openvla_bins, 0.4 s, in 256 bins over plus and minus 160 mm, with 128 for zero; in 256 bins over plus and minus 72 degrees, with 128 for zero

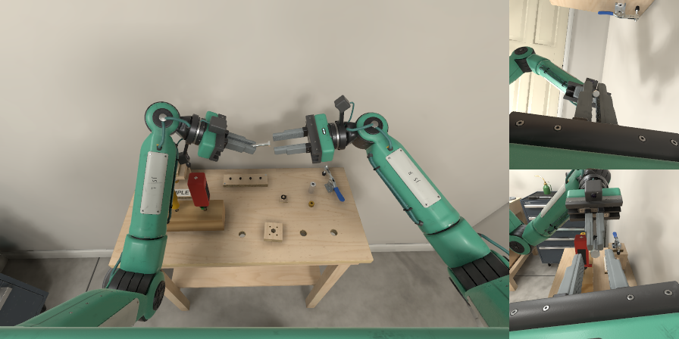R 58 -63 606, -99 12 11, -5 -86 50, 30. L -11 -56 616, 90 25 35, -2 -79 61, 6. Base. Head 0 50. Camera 731, 0 -64 -77

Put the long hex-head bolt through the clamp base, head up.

118 128 130 127 128 129 69 128 128 128 128 128 128 0 128 128 128 128 128
